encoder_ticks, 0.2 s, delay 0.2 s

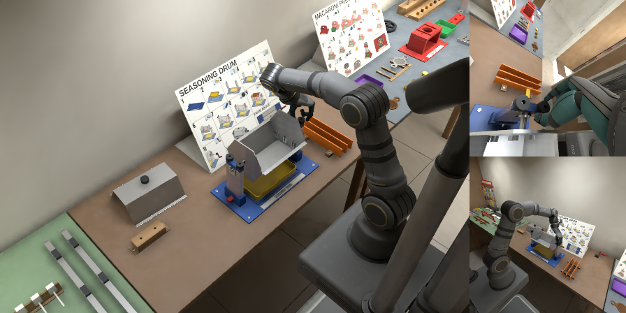R joints 3 23 -2 90 -32 85 122, 448 -136 188, 0 1 -100, -50 -87 0, 17, tips 13 18 104, 13 61 106, 5 36 59. Torso joints 518. Base. Camera -169 741 1116, 50 -48 -72, -70 -72 -1
2087,2309,2021,3072,1682,3016,3439,17,13,18,104,13,61,106,5,36,59,518,0,0,2048

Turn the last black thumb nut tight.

2141,2058,2032,3398,1575,2522,2893,17,13,19,104,13,60,105,5,36,61,518,0,0,2048
